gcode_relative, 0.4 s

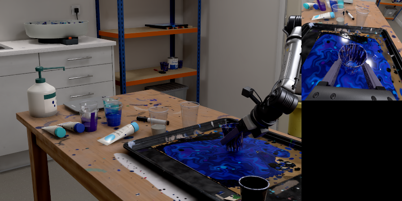R 495 97 851, -3 -74 -67, -100 4 0, 56. Camera 1329 896 1284, -54 -80 -26, -83 56 -2

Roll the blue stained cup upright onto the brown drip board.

G91 G1 X-0.9 Y3.0 Z-14.0 A-8.8 B0.1 C-0.6 S53.9
